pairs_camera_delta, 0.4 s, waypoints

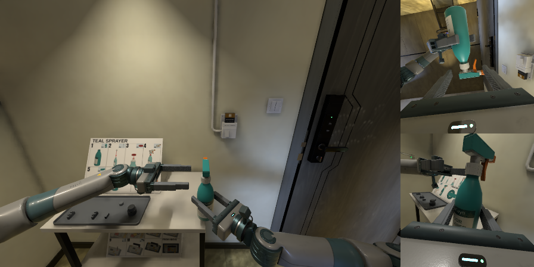R 4 254 551, -68 -24 69, 73 -22 65, 66. L -51 165 515, 100 1 -1, 1 -33 94, 95. Base. Head 0 19. Camera 1346, 0 -94 -33

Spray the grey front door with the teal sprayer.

R: position x=+1 y=-1 z=+0 rotation rx=+0.0 ry=+0.0 rz=+0.1 grip=-9 | L: position x=+1 y=+0 z=+0 rotation rx=+0.0 ry=+0.0 rz=+0.1 | base forward=+3 left=-103 turn_left=-0.1 | head pan=+0.0 tilt=+0.2
